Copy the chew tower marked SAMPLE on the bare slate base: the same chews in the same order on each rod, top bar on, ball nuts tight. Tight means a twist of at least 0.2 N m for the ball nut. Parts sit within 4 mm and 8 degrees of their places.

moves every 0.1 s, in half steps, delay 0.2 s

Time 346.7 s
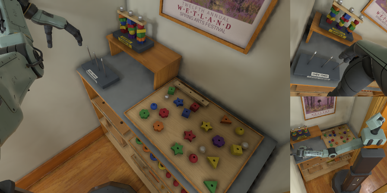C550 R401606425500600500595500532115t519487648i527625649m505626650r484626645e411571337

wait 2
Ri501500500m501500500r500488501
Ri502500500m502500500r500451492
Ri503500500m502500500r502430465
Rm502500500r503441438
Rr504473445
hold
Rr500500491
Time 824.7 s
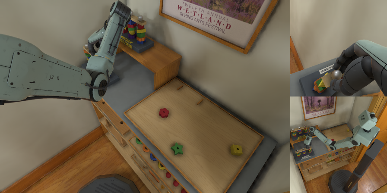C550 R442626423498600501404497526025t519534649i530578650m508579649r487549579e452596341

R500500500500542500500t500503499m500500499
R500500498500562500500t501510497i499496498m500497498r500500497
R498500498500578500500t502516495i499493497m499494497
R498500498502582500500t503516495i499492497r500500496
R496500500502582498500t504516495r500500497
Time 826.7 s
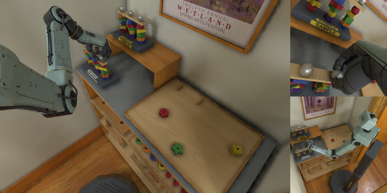C550 R441627423502600501598497521018t519538648i531575650m508575649r487552567e426602333

Rt504514496i498492497
Rt504512497i498493498m500496499
Rt503507498i499496498m500498499
R500498500500498500500t501503500i500498500m500499500
R500498500500494500500t499500500i501500500m500500499
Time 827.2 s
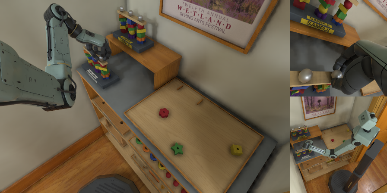C550 R441627423503600500599497516019t519537648i531575650m508575649r487552567e426601335

R500498500500478500500m500501500
R500498500500460500500t500500499i500500499
R500500498500440500500t500500499i499501500m500501500
R502500498500422500500t500498500i499503500m500502500
R502500496500418500500i500502500
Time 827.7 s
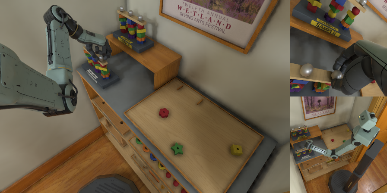C550 R441626423502600501592497538022t519536648i531576650m508577649r487552567e427603331

R502500496502420500500
R500502498502422502500i500501500r500499502
R500502500500424502500t500499500r500498506
R502500500500426502500t501499500m500501500
R502500500502426502500r500499507
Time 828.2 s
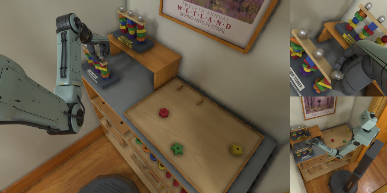C550 R441626423502600502541498591026t519534648i531579650m508578649r487551568e434610317

R502500500502428502500r500499506
R502500500500428502500r500499506
R500502500500424502500
R500502500500422502500
R502500500498422502500
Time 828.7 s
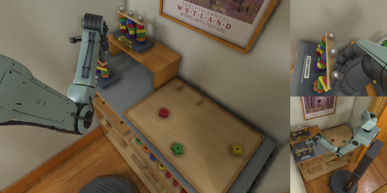C550 R441626423500600503464497593027t519533648i531579650m508579649r487549579e443609319

R502500500498418502500
R502500502498414502500
R502498502498422502500
R500498500498436502500
R500500498498460502500
